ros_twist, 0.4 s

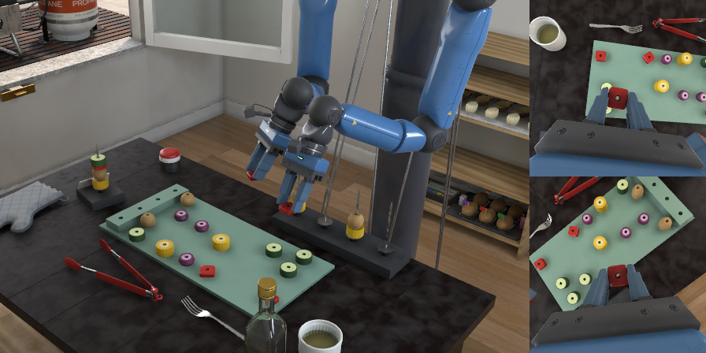R 442 -121 176, 41 -22 -88, -48 -88 0, 34. L 519 43 182, 47 -5 -88, -8 -100 1, 34. Base. Camera 1609 834 993, -69 -54 -48, -63 77 2

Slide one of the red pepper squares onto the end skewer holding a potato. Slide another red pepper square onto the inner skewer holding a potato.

right_twist: {linear: {x: -0.107, y: 0.071, z: 0.074}, angular: {x: 0.00, y: 0.00, z: 0.54}}
right_gripper: {position: 0.031}
left_twist: {linear: {x: -0.190, y: 0.086, z: 0.064}, angular: {x: 0.01, y: -0.01, z: 0.08}}
left_gripper: {position: 0.030}
cmd_vel: {linear: {x: 0.000, y: 0.000}, angular: {z: 0.000}}
